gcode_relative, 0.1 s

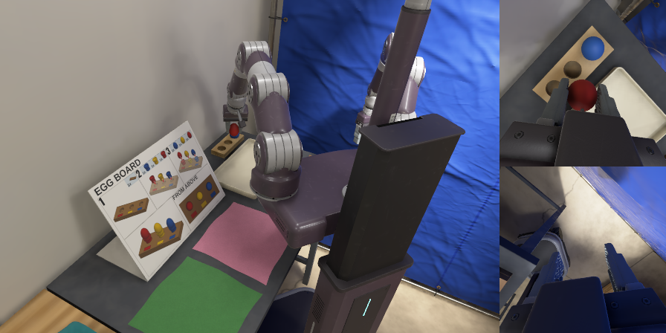R 408 -433 70, -1 1 -100, 1 -100 -1, 62. L 608 84 104, 34 -10 -94, -28 -96 0, 41. Base. Camera -587 575 864, 73 -35 -59, -40 -92 5

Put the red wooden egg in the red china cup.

T2 G91 G1 X-16.6 Y-7.1 Z3.6 A-0.1 B0.2 C4.3 S34.7
